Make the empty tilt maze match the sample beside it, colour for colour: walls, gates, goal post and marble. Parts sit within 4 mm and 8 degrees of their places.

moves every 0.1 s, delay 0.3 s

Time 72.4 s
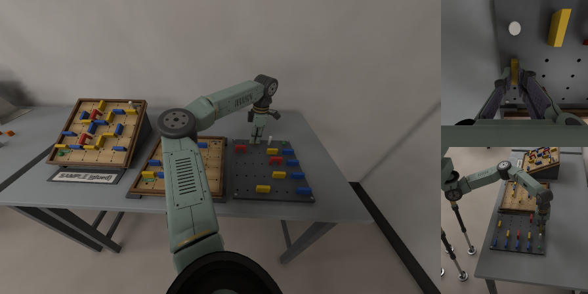C541 R542611390500600500494500400011e474557331

R498475499
R493470499
R479469497
R466473495
R455483492
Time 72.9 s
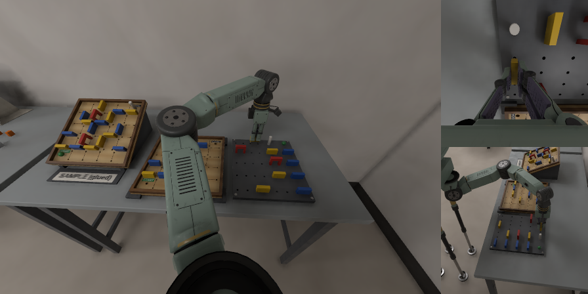C541 R542605390501600500494500400011e475555330

R448491492
R446498491
R447500491
R449504491
R454508492
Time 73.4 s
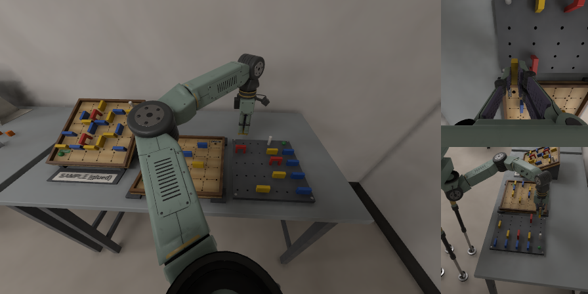C541 R524594387501600501494501400011e462549323

R464515494
R474520496
R487520499
R496516500
R500509500
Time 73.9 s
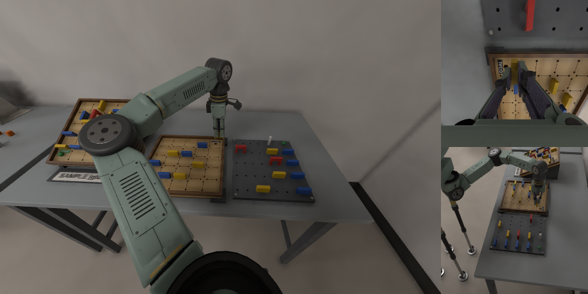C541 R499597383501600500494500400011e445552312

hold
hold
hold
R500507500
R499514500500499500500
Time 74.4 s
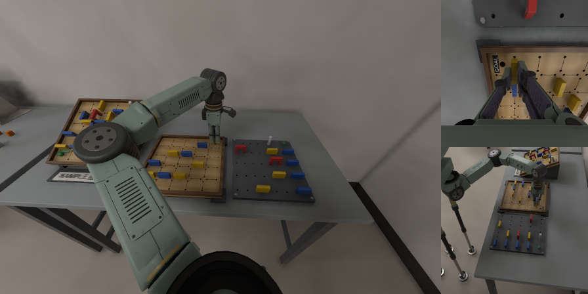C541 R496604383500600500494500400011e442555311

R499516500
R500511500
R500509500
R500508500
R500506500
hold
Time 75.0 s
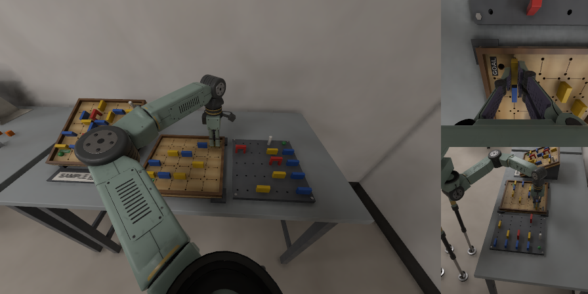C541 R495609383500600500494500400011e441557311

hold
R500502500500500500511
hold
hold
hold
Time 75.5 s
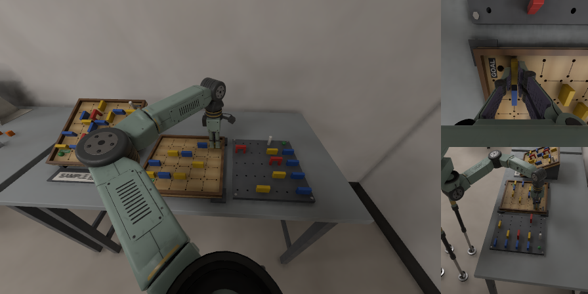C541 R496611383501600500494500400011e441558311

hold
hold
R500495500
R500487500
R504478498
R511472494
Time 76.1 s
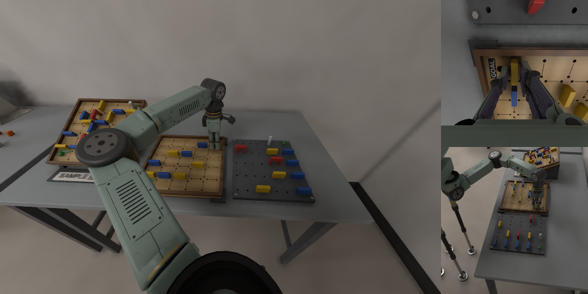C541 R496612383501600500494500400022e441559311

R522473488
R534481482
R541490478
R545496476
R544499476
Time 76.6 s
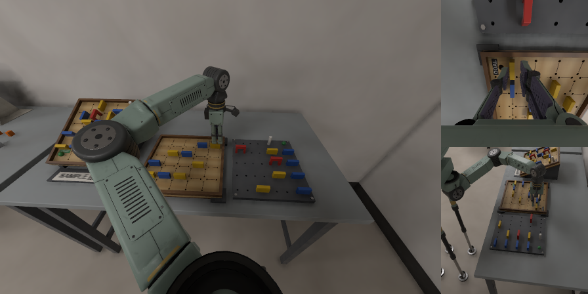C541 R500601380501600500494500400022e443553311

R545500475
R545500476
R546500476
R545500476
R545500475
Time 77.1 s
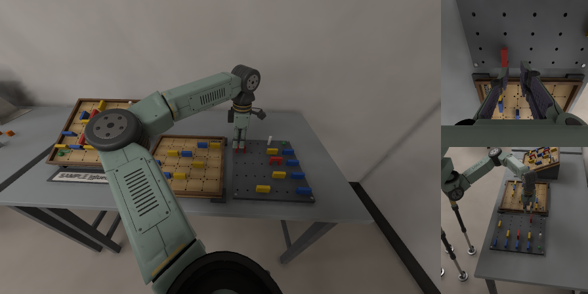C541 R522598368500600501495501400022e450549315

R544500476
R544500476
R544501476
R545501475e534509518
R544503476e534513518
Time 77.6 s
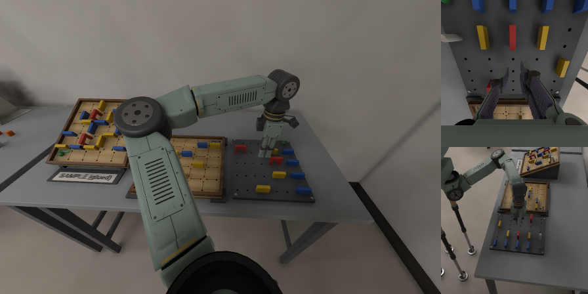C541 R546598355500600500495500400022e462545321

R543508477
R534513482
R521517488
R510515495
hold
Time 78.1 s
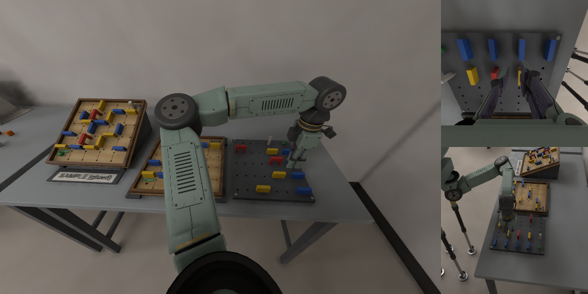C541 R569600343500600500495500400022e480547329

hold
hold
R500507500
R501514500
R501515500
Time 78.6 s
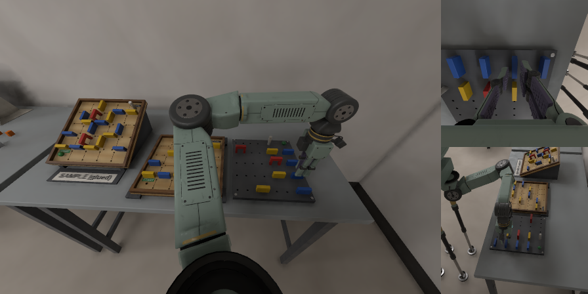C541 R575605339500600500495500400022e484549331

R500510500
R500506500
R500504500
hold
hold
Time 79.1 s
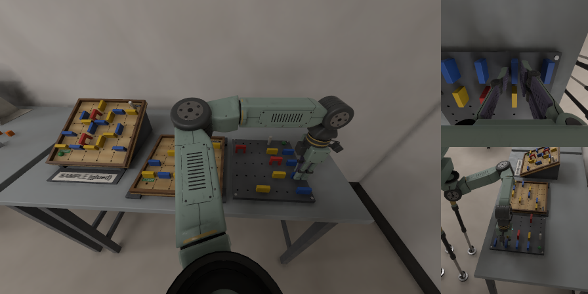C541 R575610339501600500494500400022e484551331

R500499500500500500478
hold
R500500500
hold
hold
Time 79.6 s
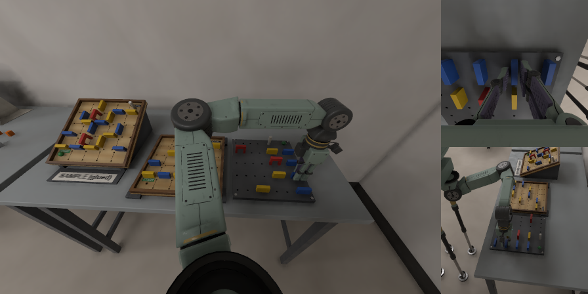C541 R575611339501600500494500400020e484551332

hold
hold
hold
R500499500
R500493500
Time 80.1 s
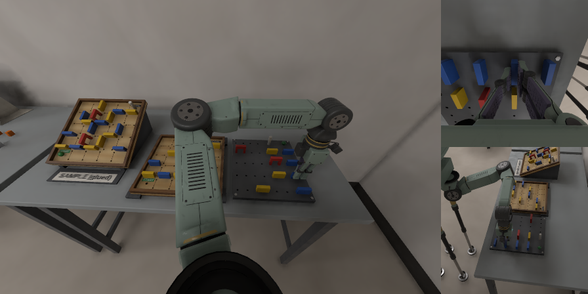C541 R575611339501600500494500400011e484551332

R499485500
R494477500
R488473500
R474476499
R461481499
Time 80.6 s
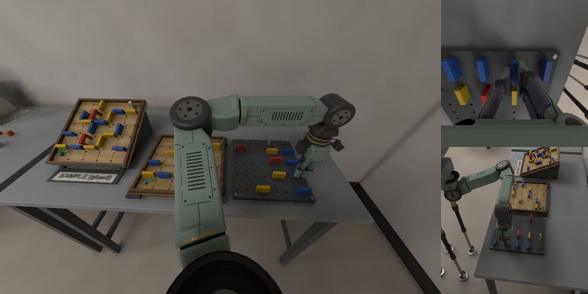C541 R574607339501600500494500400011e484550331

R453490499
R450496499499500501500
R449500499
R448500499
R449500499
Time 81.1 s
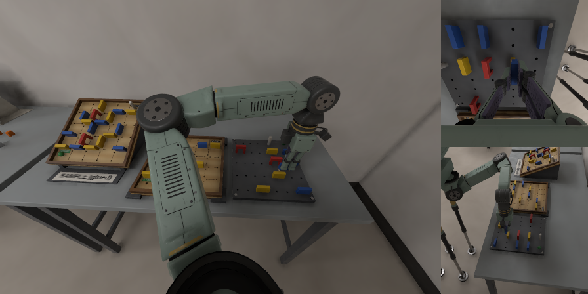C541 R557597339501600501494501400011e470546325

R449500499
R449500499
R450500499
R450501498
R450501499e468505463
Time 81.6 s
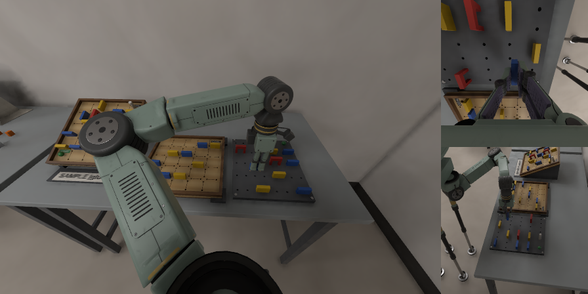C541 R530597338501600500494500400011e447550313

R450502499e471498459
R452503499e476500462
R460507499
R468511499
R482513500
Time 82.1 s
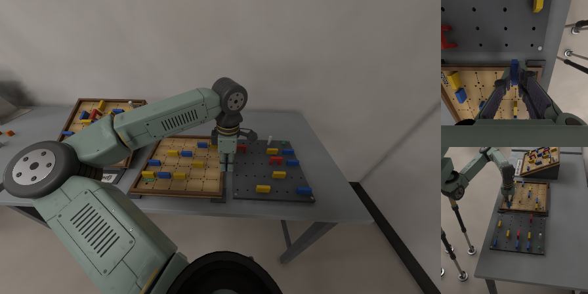C541 R504598338501600500494500400011e429553294

R492514500
R499509500
hold
hold
R501507500
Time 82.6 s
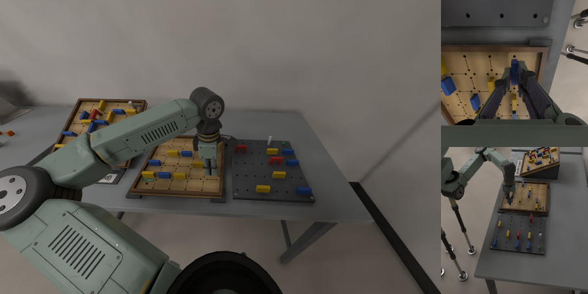C541 R493604338500600500494500400011e422558284

R501514501
R501514501
R500511500
R500509499
R500509500
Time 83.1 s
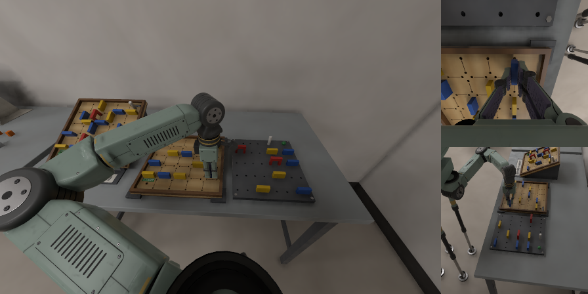C541 R493607338500600500494500400011e422560284

hold
R500502500
hold
hold
R500502500500500500511
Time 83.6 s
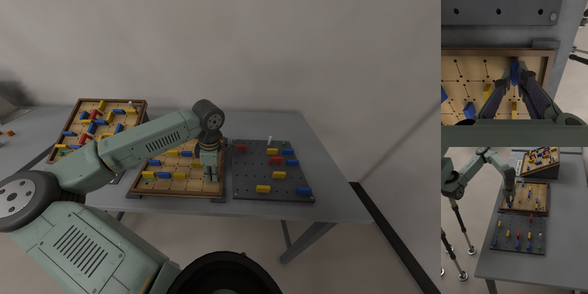C541 R493611338500600500494500400011e421562285

hold
hold
hold
hold
hold
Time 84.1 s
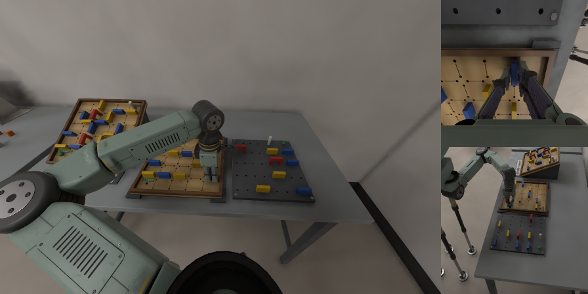C541 R493611338500600500494500400017e421562284

R500495500
R500486500
R504478502
R512472505
R523474510
R535482515
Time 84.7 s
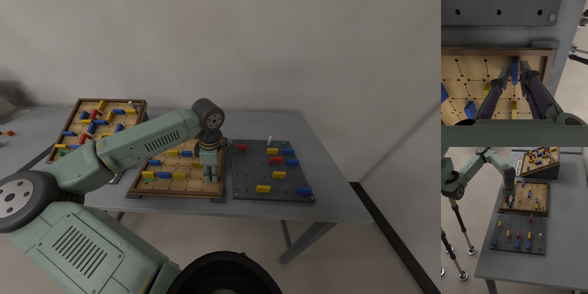C541 R493609338500600500494500400022e421561284

R543491518
R547496519
R547499519
R548500519
R548501519
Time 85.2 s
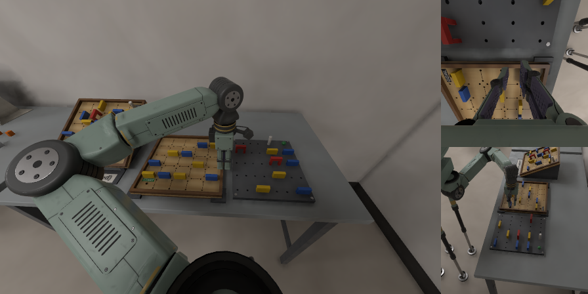C541 R507598344500600500494500400022e431553297

R547501519
R547500520
R547500520
R548500520
R548500520
